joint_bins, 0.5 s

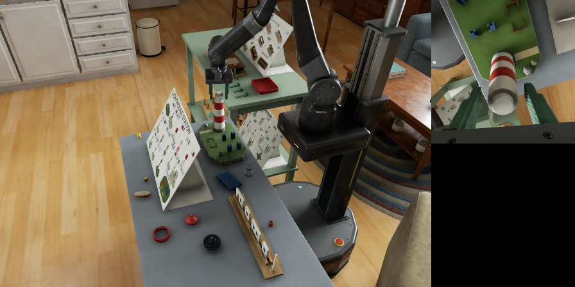R joints 25 32 101 0 47 -100, 408 -233 950, 0 0 -100, 96 -26 0, 54. Torso joints 484. Base. Camera 815 984 1739, -24 -74 -63, -95 31 -1

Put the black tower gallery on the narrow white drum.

126 107 118 128 159 130 124 128 128 128 128
